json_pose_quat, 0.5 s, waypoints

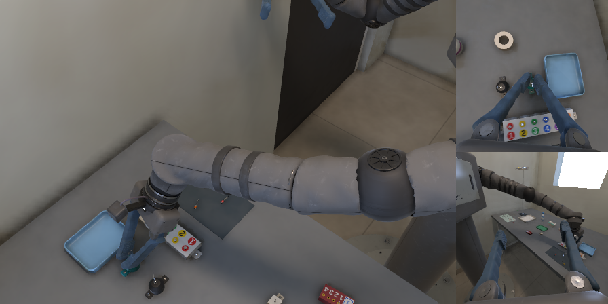R 394 -250 317, 5 100 -7, 97 -3 23, 124. L 788 87 38, 49 23 -84, 42 -91 0, 8. Camera 653 503 831, -10 -63 -77, -99 16 -1
{"right": {"position": [0.394, -0.250, 0.317], "rotation": [0.410, -0.465, -0.564, -0.545], "gripper": 0.124}, "left": {"position": [0.788, 0.087, 0.038], "rotation": [0.062, -0.937, -0.207, -0.276], "gripper": 0.008}}

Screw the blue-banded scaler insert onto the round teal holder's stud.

{"left": {"position": [0.788, 0.087, 0.037], "rotation": [0.059, -0.939, -0.197, -0.277], "gripper": 0.000}}
